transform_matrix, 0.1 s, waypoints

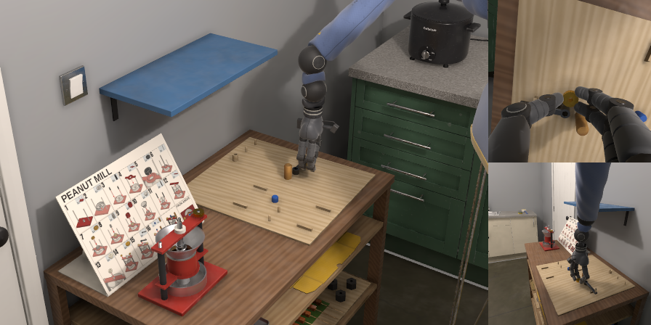R 521 -625 865, 1 0 -100, 39 92 0, 19, tips 0 -22 176, 15 18 177, -15 19 178. Base. Camera 715 1521 2129, 1 -86 -51, -100 0 -1
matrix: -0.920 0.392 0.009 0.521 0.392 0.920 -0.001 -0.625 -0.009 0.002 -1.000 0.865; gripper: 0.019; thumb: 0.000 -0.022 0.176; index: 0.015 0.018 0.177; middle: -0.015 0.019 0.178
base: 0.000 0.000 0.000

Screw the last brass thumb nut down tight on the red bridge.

matrix: -1.000 -0.031 0.003 0.550 -0.031 1.000 0.001 -0.553 -0.003 0.001 -1.000 0.894; gripper: 0.004; thumb: 0.000 -0.012 0.172; index: 0.015 0.012 0.175; middle: -0.015 0.009 0.175
